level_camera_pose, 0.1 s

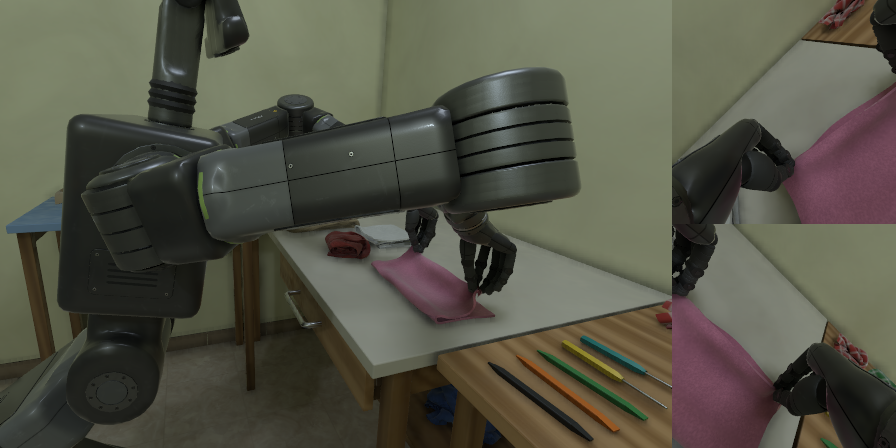R 270 282 649, 1 100 0, 87 -1 49, 0, tips 15 39 125, 21 51 126, 5 53 126, -13 47 121, -28 49 110. L 206 280 850, 2 100 0, -97 2 -23, 0, tips 15 -42 124, 21 -48 125, 4 -53 126, -12 -47 121, -28 -49 109. Base. Camera 1139, 1 26 96, 100 -4 0
R568571412501600500587499549000t500500500i500500500m500500500r500500500l500500500 L551570462502600500403502477000t500500500i500500500m500500500r500500500l500500500 B500500500

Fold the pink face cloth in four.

R569573413500600500587500549000t505534483i498481491m500489494 L553573463500600500403500477000t504470484i498515492m501512495l500499500
